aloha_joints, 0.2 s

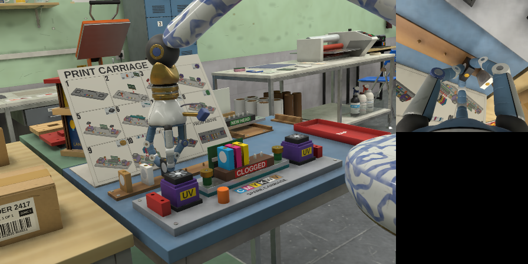R joints -18 52 18 77 -16 52 -51, 552 279 25, 0 4 -100, 0 100 4, 20, tips 0 -2 144, 23 12 145, -23 13 145. Torso joints 518. Base. Camera -181 703 304, 80 -55 -24, -59 -81 -8
[-0.307, 0.911, 0.321, 1.346, -0.281, 0.910, -0.894, 0.14, 0.000, -0.002, 0.144, 0.023, 0.012, 0.145, -0.023, 0.013, 0.145, 0.518, 0.000, 0.000, 0.000]

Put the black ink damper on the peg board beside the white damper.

[-0.308, 0.912, 0.320, 1.344, -0.281, 0.914, -0.893, 0.05, 0.000, 0.000, 0.143, 0.017, 0.010, 0.144, -0.017, 0.011, 0.144, 0.517, 0.000, 0.000, 0.000]
